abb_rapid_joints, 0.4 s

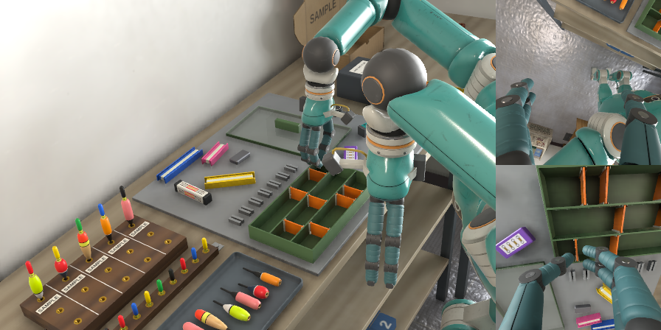R joints 137 73 -87 119 109 -80 5, 455 -125 860, 4 9 -100, 35 93 10, 12, tips 0 -15 145, 12 14 147, -12 14 146. L joints 84 138 -9 119 -34 109 -53, 267 337 1058, 0 0 -100, 0 -100 0, 126, tips 0 75 145, 12 -74 147, -12 -74 147. Torso joints 292. Base. Camera 220 986 1626, 28 -78 -56, -96 -28 -9
T_ROB_R: MoveAbsJ [137.3,72.8,-86.7,119.2,108.6,-79.9,5.2], vmax, fine, tool0;
T_ROB_R: g_MoveTo 12.3;
T_ROB_R: Set_thumb [0.0,-15.2,145.4];
T_ROB_R: Set_index [11.5,14.4,146.6];
T_ROB_R: Set_middle [-11.5,13.9,146.2];
T_ROB_L: MoveAbsJ [83.8,138.0,-8.9,119.1,-33.6,108.5,-52.7], vmax, fine, tool0;
T_ROB_L: g_MoveTo 126.1;
T_ROB_L: Set_thumb [0.0,75.1,145.4];
T_ROB_L: Set_index [11.5,-74.0,146.6];
T_ROB_L: Set_middle [-11.5,-74.0,146.6];
Set_torso [291.7];
Set_base [0.0,0.0,0.0];

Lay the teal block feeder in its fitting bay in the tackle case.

T_ROB_R: g_MoveTo 103.7;
T_ROB_R: Set_thumb [0.0,-67.2,147.9];
T_ROB_R: Set_index [11.5,68.2,147.9];
T_ROB_R: Set_middle [-11.5,69.3,147.7];
Set_base [-0.1,0.0,0.0];
